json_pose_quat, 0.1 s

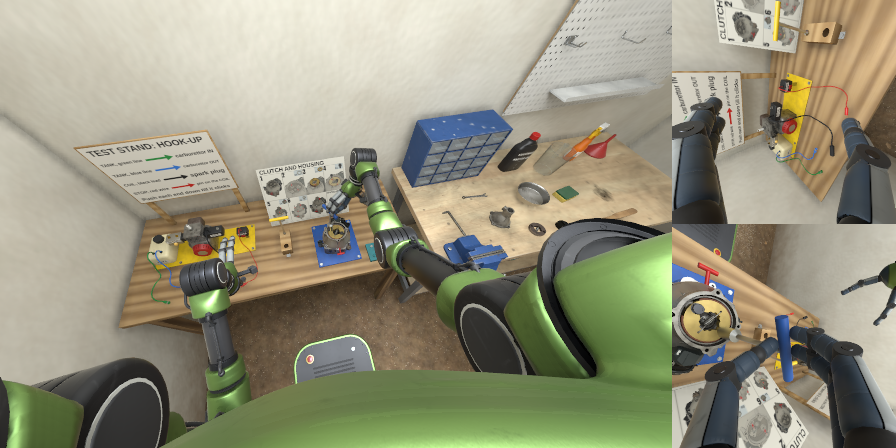R 601 -108 1105, -39 71 -59, -28 51 81, 12, tips 0 -15 146, 12 14 147, -12 14 147. L 447 247 1147, 76 5 -64, -64 -4 -76, 126, tips 0 75 145, 12 -74 147, -12 -74 147. Base. Head -12 58. Camera 102 -14 1833, 52 -11 -85, -21 -98 0
{"right": {"position": [0.601, -0.108, 1.105], "rotation": [0.114, 0.222, -0.863, -0.440], "gripper": 0.012, "thumb": [0.000, -0.015, 0.146], "index": [0.012, 0.014, 0.147], "middle": [-0.012, 0.014, 0.147]}, "left": {"position": [0.447, 0.247, 1.147], "rotation": [0.308, -0.663, 0.619, -0.288], "gripper": 0.126, "thumb": [0.000, 0.075, 0.145], "index": [0.012, -0.074, 0.147], "middle": [-0.012, -0.074, 0.147]}, "base": [0.000, 0.000, 0.000], "head": [-0.208, 1.014]}

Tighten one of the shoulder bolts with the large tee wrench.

{"right": {"position": [0.600, -0.108, 1.104], "rotation": [0.113, 0.222, -0.863, -0.439], "gripper": 0.000, "thumb": [0.000, -0.011, 0.144], "index": [0.012, 0.010, 0.147], "middle": [-0.012, 0.009, 0.145]}}
